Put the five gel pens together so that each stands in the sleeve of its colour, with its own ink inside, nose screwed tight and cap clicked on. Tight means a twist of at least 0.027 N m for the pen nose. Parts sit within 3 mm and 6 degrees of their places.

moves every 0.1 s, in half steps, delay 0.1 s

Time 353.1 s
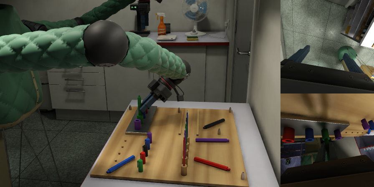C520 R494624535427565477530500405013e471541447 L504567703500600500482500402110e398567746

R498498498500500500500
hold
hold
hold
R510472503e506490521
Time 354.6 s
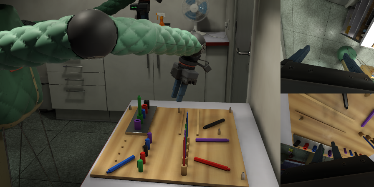C520 R534614532480598504544512411027e464534434 L504567703500600500482500402110e398567746

R601526483524490445500
R595530484521492448500e493540475
R581536489517492452500e496538482
R564540493514494458500
R544542497512494464500
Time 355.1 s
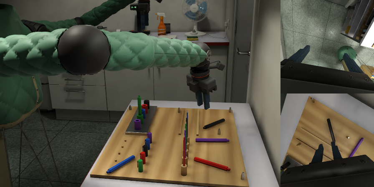C520 R559623529525594522556504417027e461542426 L504567703500600500482500402110e398567746

R526540501509496473500
R512534503508498479500
R504524504
R500518502
R500508500
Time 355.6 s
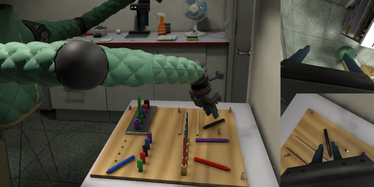C520 R564631529538588527558500418027e460548423 L504567703500600500482500402110e398567746

R498506500
hold
hold
hold
R500510500500498498500
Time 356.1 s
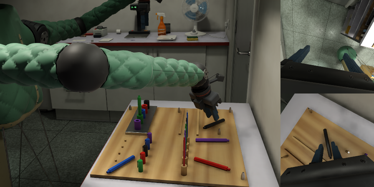C520 R564632529538588527557500418027e460549424 L504567703500600500482500402110e398567746

R502524502
R502532504
R504526504
R502516502
R500508500
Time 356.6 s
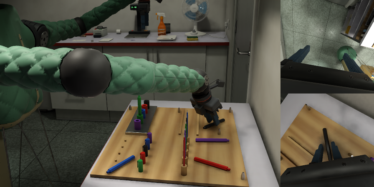C520 R565639530538588527558500419027e462553425 L504567703500600500482500402110e398567746

R498502498
hold
R498498498500500500473
hold
hold
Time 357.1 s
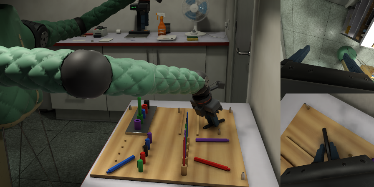C520 R565640530538588527558500419013e462553426 L504567703500600500482500402110e398567746

hold
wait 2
R489466495505504506500
R477434494510510515500e495480494
R453412509522522534500e493480491
R429416534530530553500e498496498
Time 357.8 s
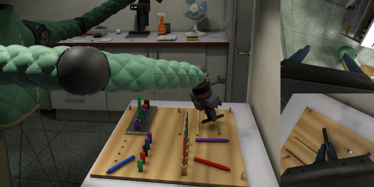C520 R561630531531590531551512415013e460549423 L504567703500600500482500402110e398567746

R409426552533538567500e502508504
R402438563530538571500e512514517
R397448569524538574500e514514523
R395452572520538576500
R393452572512536579500
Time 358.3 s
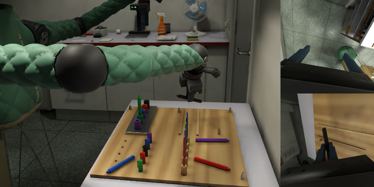C520 R538615546491587549501550413013e460550423 L504567703500600500482500402110e398567746

R393454574506534580500
R393458576501532582500
R395464574497530583500
R401470569494524577500
R410480560491518569500e525524546
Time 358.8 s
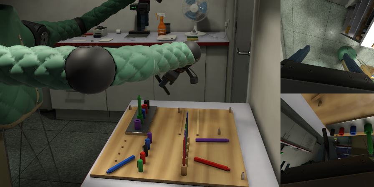C520 R512605565452566558447531421013e465553430 L504567703500600500482500402110e398567746

R425498550488512560500
R446516538489508547500
R464530524492506537500
R485532508494504523500
R494528499497502510500
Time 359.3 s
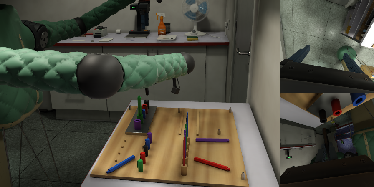C520 R500610574434548558435502424013e468560437 L504567703500600500482500402110e398567746

R496518498
R498510498
R498504498500500500500
hold
hold
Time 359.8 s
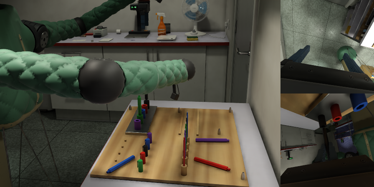C520 R500613574433547558434500424013e468562437 L504567703500600500482500402110e398567746

hold
R498498498
R498502498500498500500
R498506498
R498508500500498500500
R498508500
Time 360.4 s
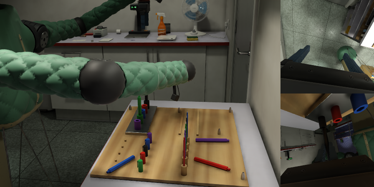C520 R500615574433547557435500424013e469563438 L504567703500600500482500402110e398567746

R498508498
R498508498
R498508498
R498508498
R498508498
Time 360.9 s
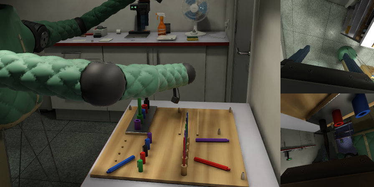C520 R500618574433547557435500424013e469564439 L504567703500600500482500402110e398567746

R498508498
R498510498
R498510498
R498508498
R498508498
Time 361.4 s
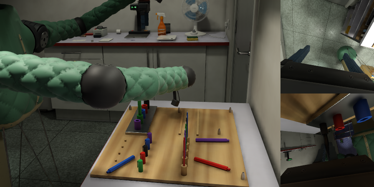C520 R500620574433547557435500424013e469566439 L504567703500600500482500402110e398567746

R498508498
R498508498
R498506498
R498506498
R498504498
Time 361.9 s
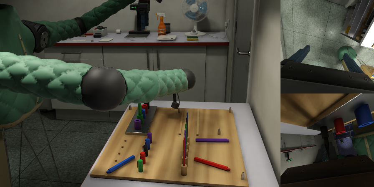C520 R500623574433547557435500424013e469567439 L504567703500600500482500402110e398567746

hold
hold
R498498498500500500511
hold
hold
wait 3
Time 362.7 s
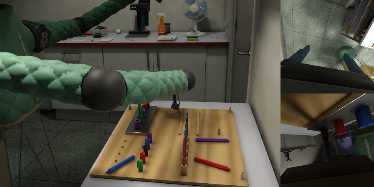C520 R500624574432547557435500424024e469568439 L504567703500600500482500402110e398567746

hold
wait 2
R513470487502498496500
R529442469507494489503
R542418443523480471500
R544418421539464452500
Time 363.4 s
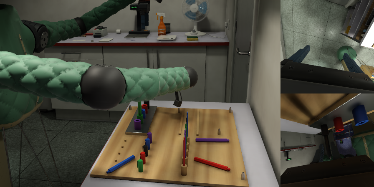C520 R504617570433548557438506422025e468564436 L504567703500600500482500402110e398567746

R549424398548452441500
R550442388548450439500e480500462
R553460378548446441500
R551472376546444443500
R551484374544442443500
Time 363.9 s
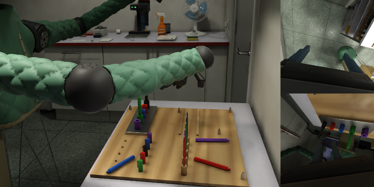C520 R517602543438560551492559420027e461564423 L504566703500600500482500402110e398567746

R549490372544440443500
R549498370542438445500e484522478
R548504368542434445500e486520481
R549510372539434448500e489520487
R550518370539430448500e491522491
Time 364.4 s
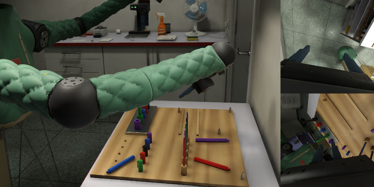C520 R531601510445571544560570461027e454569414 L504567703500600500482500402110e398567746

R549526372535430450500e493522495
R545532377533430452500e496518496
R544540381531428454500
R544546383532428456500
R539556393528428459500e502500504
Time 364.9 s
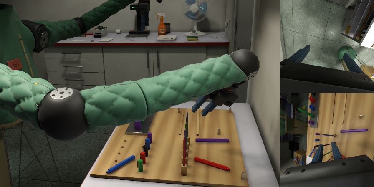C520 R543609478453581536588538528027e450573410 L504567703500600500482500402110e398567746

R532564408524434463500e506474503
R523564429519442468500e504480504
R513564450515450472500e503508506
R503556472512460479500
R499548486508470485500
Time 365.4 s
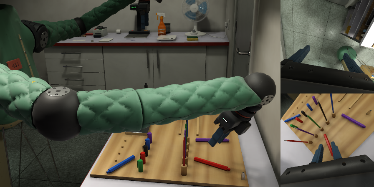C520 R549625459460587529567506574027e448572407 L504567703500600500482500402110e398567746

R496530496505482491500
R494522501
R494510503
R496504502
hold
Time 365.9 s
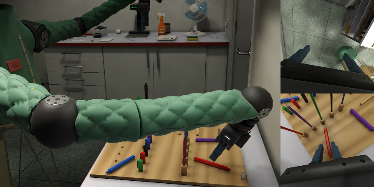C520 R549632458462588527558500581027e448575407 L504567703500600500482500402110e398567746

hold
R498498498
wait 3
R494510501
R490524503
R490532503
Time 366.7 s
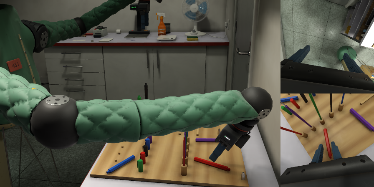C520 R548634459462588527558500581027e447576407 L504567703500600500482500402110e398567746

R492526503
R494518501
R496510500
hold
hold
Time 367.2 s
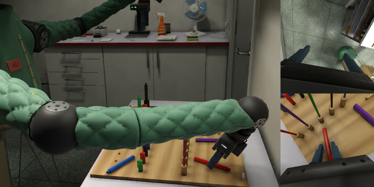C520 R547640459462588527558500581027e447578407 L504567703500600500482500402110e398567746

R496496498500500498473
hold
hold
hold
hold
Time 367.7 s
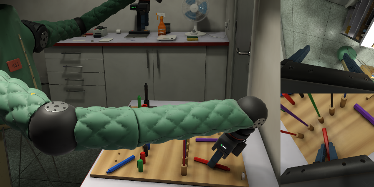C520 R547639459462588527558500581013e447578407 L504567703500600500482500402110e398567746

hold
R504468496498506504500
R508434495497516508500
R499398512488540517500
R485384532481560530500
R472384555476570537500e516452514
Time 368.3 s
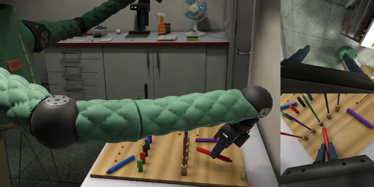C520 R548625461460587530572510568013e448571407 L504567703500600500482500402110e398567746

R461392572474572539500e513452513
R455406583472570541500e514462515
R451416592472570543500e514466517 Le506482499
R446424600470568543500e516468516
R443434605471566545500e516466518 Le508486499
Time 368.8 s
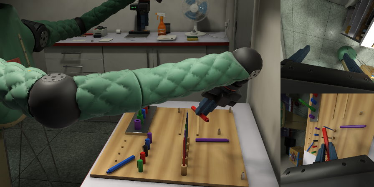C520 R538601481452579538587549508013e449559407 L504567703500600500482500402110e398567746

R439442611469566548500
R440448613467566548500
R437462611465562548500
R438470613465560550500e522468532
R438480615463558550500
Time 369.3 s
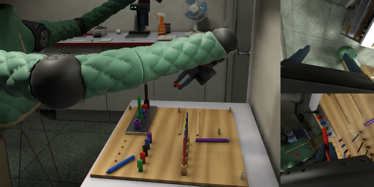C520 R522588513443568546542572445013e451550411 L504567703500600500482500402110e399568746

R438488617461558550500
R436500617459556553500
R436512617460554555500
R438530613460552555500e536486554
R441542607460550555500e536490556
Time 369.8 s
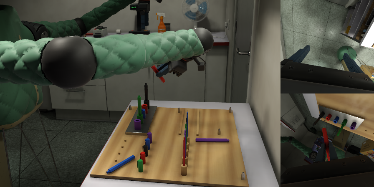C520 R507589543437558552477550417013e457542420 L504567703500600500482500402110e399568746

R451556590461544550500e534500555
R461568571465538546500e534514555
R471570551470532539500
R481564530475526533500
R489554513482518524500
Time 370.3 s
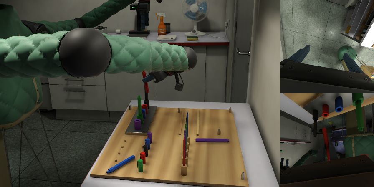C520 R499604560434549557440512421013e463543429 L504567703500600500482500402110e399567746

R494542503487510513500
R498528500495504507500
R498518500498502502500
R498508500
R496502498
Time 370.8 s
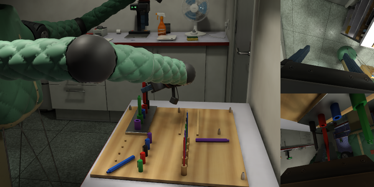C520 R498613561433546558434500425013e464546431 L504567703500600500482500402110e399568746

R496500498
hold
hold
hold
R498498498500496500500
R498498498500490500500
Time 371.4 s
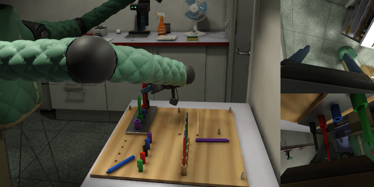C520 R498613561433547557435500424013e465547431 L504567703500600500482500402110e399567746

R498500498500490500500
R498502498
R498504498
R498506498
R498508498
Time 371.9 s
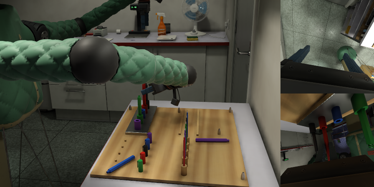C520 R498615561430546554438500421013e466548433 L504567703500600500482500402110e399567746

R498508498
R498508498
R498508498
R498508498
R498510498
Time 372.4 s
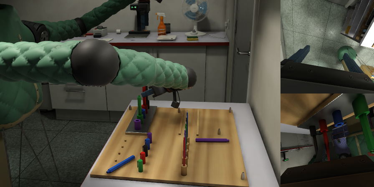C520 R498618561430546554438500421013e466550433 L504567703500600500482500402110e399567746

R498508498
R498508498
R498508498
R498510498
R498508498
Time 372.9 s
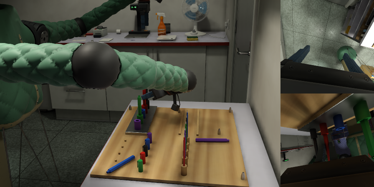C520 R498621561430546554438500421013e466551434 L504567703500600500482500402110e399567746

R498508498
R498508498
R498508498
R498506498
hold
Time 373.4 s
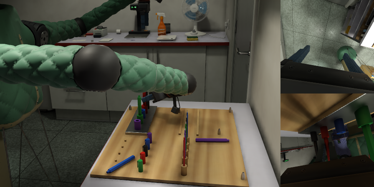C520 R498623561430546554438500421013e467553434 L504567703500600500482500402110e399567746

hold
hold
R498498498500500498511
hold
hold
hold
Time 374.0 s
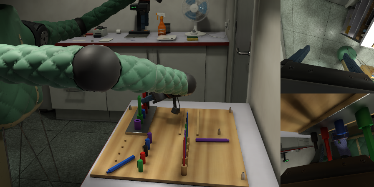C520 R498623561430547554438500421024e467553434 L504567703500600500482500402110e399567746

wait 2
R511472487502498498500e503488508
R525444471503498494503
R525422447511494473500
R510418423519490452500
R491428400522486439500
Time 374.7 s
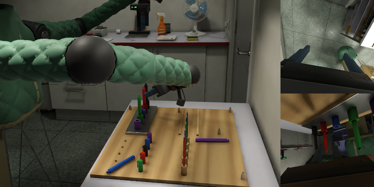C520 R502610551437555555443516419027e460544425 L504567703500600500482500402110e399568746

R478448386519484438500
R469470381516480438500e412476393
R465484379514478438500e404482396
R463496375512474438500
R460502373508472439500
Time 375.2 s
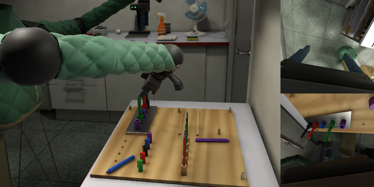C520 R495603522464575556478551417027e435537395 L504566703500600500482500402110e399568746

R458510372503472437500
R456516374499470436500e376516411
R457524376495468438500e377516425
R459530378493466438500
R461538381490466441500
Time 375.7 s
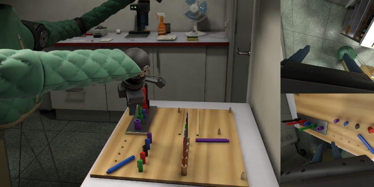C520 R484608490496587549530548417027e400541372 L503566703500600500482500402110e399568746

R461544381486466441500
R465548395483470450500e385538460
R470554409481474454500e398534471
R481554434482476462500e425526480
R487556451484480467500e451526491 Le500482500
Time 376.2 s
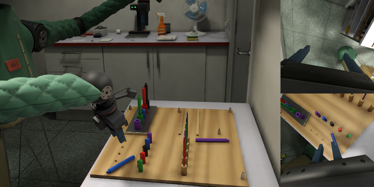C520 R476622465524589538566514426027e369552362 L503567703500600500482500402110e399568746

R495548474487484475500
R499540490490490483500
R500530498495494490500
R500518502
R498510500
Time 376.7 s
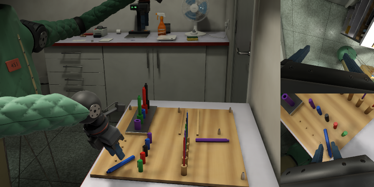C520 R476632462532588534573500432027e366555361 L504567703500600500482500402110e398566746

R498504500
hold
hold
hold
R500512502
R502526504500500502500
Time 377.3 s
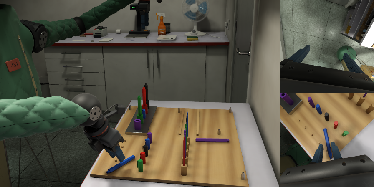C520 R476633462532588534573500431027e367555361 L504567703500600500482500402110e398566746

R505532506
R504526504
R502518502
R498510500
hold
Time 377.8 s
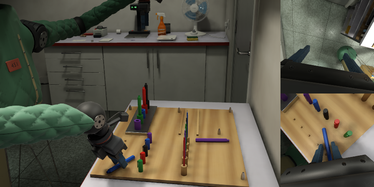C520 R477639463531588534573501431027e370557362 L504567703500600500482500402110e398567746

R498498500
hold
R498498500500500500473
R498498498
hold
hold
